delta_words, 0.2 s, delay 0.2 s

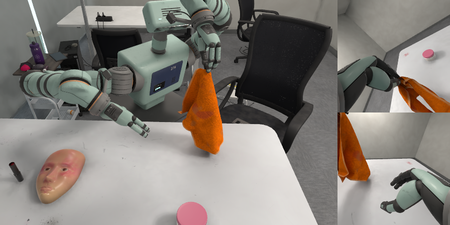R -85 463 542, 45 82 36, 68 -5 -73, 44, tips 13 11 104, 18 67 105, 4 68 105. L 106 320 625, 0 98 -20, -47 18 86, 0, tips 13 -37 103, 16 -48 106, 3 -39 103. Camera 603, 0 61 80, 100 0 0

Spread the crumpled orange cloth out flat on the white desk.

R right 0t500500500i500500500m500500500 L right 0t502486494i500514495m500501499
